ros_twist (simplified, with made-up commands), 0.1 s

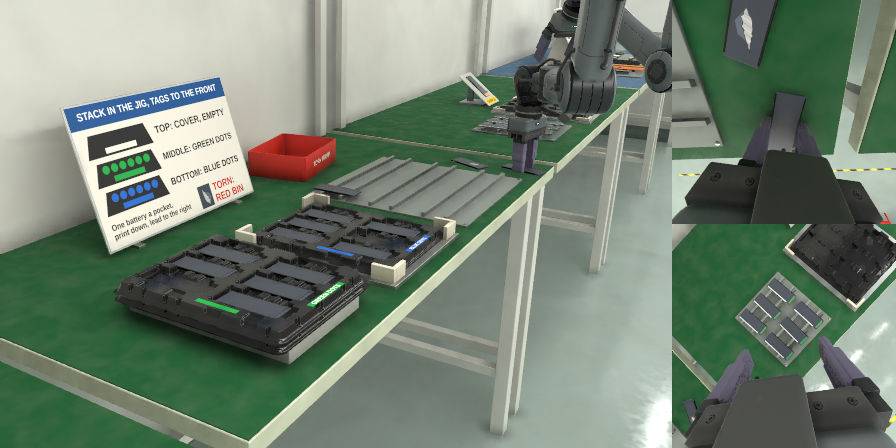R 428 -458 228, 41 -23 -88, -46 -89 2, 94. L 316 -96 4, 0 0 -100, -7 -100 0, 37. Base. Camera -413 1477 481, 60 -71 -36, -76 -65 1

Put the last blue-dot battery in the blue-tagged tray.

right_twist: {linear: {x: 0.000, y: 0.000, z: 0.000}, angular: {x: 0.00, y: 0.00, z: 0.00}}
right_gripper: {position: 0.094}
left_twist: {linear: {x: 0.001, y: 0.010, z: 0.090}, angular: {x: 0.00, y: 0.00, z: 0.00}}
left_gripper: {position: 0.027}
cmd_vel: {linear: {x: 0.000, y: 0.000}, angular: {z: 0.00}}
